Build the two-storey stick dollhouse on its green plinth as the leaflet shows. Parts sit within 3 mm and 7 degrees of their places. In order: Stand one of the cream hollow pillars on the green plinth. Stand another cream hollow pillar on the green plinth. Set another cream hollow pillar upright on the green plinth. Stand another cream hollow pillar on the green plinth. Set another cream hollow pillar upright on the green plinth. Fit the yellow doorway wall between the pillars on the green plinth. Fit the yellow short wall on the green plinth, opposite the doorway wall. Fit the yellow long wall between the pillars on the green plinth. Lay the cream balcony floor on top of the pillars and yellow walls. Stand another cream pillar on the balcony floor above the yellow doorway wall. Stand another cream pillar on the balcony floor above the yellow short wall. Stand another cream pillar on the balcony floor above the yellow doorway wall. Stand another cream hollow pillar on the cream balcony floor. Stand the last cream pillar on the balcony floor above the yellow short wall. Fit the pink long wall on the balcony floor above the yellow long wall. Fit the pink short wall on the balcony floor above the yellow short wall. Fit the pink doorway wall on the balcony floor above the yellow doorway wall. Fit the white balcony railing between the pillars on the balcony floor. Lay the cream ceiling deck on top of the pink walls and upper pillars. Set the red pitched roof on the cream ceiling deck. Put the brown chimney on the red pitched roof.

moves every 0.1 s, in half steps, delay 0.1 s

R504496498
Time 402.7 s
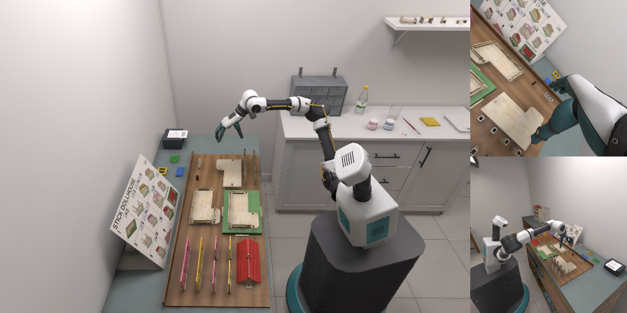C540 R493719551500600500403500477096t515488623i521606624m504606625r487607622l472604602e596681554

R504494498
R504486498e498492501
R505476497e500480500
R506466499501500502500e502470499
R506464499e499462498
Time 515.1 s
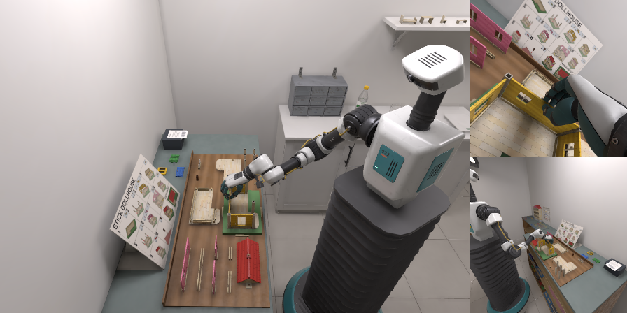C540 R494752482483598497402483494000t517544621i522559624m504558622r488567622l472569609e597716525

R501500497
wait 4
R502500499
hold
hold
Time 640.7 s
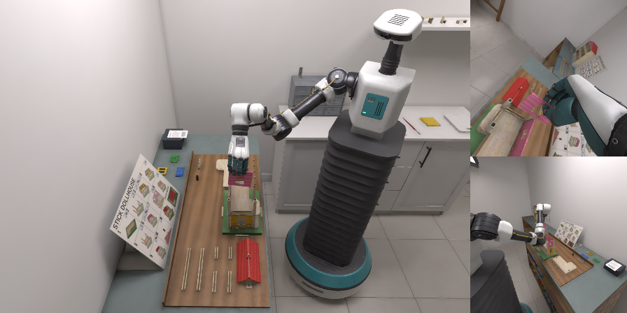C540 R505698464493599489502489401000t516544621i522559624m504558622r488567622l473569610e551697540

R521534464496492502500
R520524468
R513518485498498501500
R504508498
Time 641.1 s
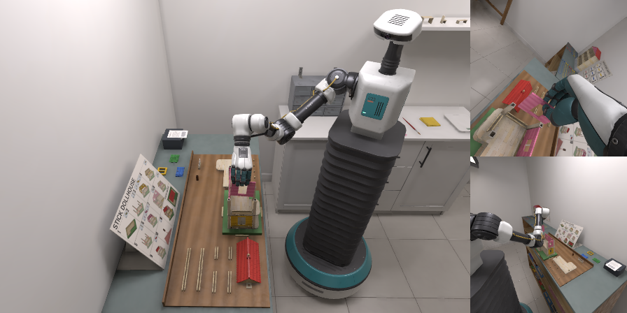C540 R508704458493599487506487401000t516544621i522559624m504558622r488567622l473569610e555699537

R502500504
hold
hold
hold
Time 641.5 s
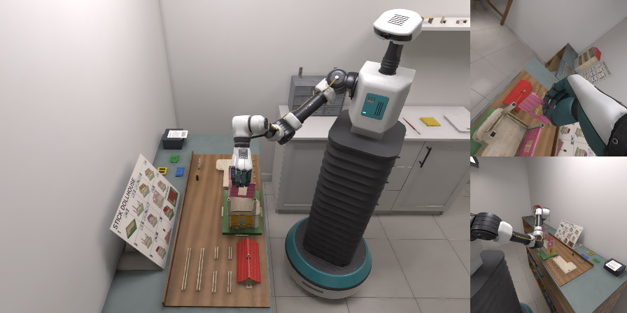C540 R508705458493599486506487401000t516544621i522559624m504558622r488567622l473569610e555700538

hold
R504496498
hold
R504496500
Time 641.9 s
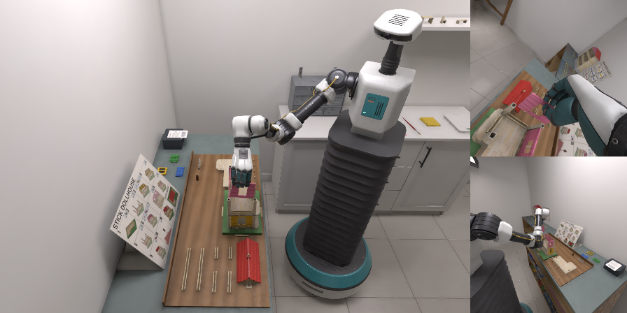C540 R508705458493599486506487401000t516544621i522559624m504558622r488567622l473569610e555700537

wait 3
R503498501
R503502501
R503506501501500502500
R504508503
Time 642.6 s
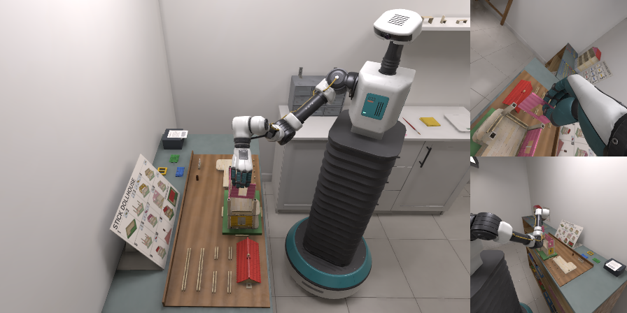C540 R508706458493599486506487401000t516544621i522559624m504558622r488567622l473569610e555700538

R503508501
R503508501
R507504501
R509502500
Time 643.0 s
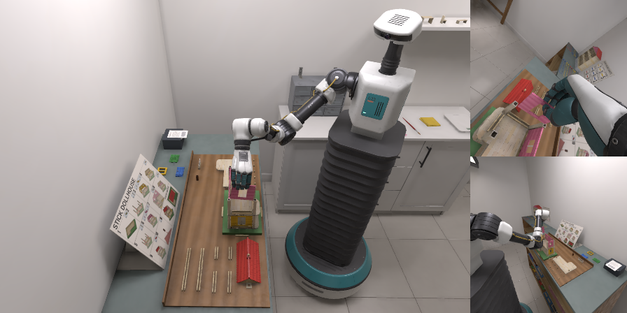C540 R508709458492599487506487401000t516544621i522559624m504558622r488567622l473569610e556702538

R504500500498500496500
R498500501498500492500
R495502503500500491500
R495506503500500491500
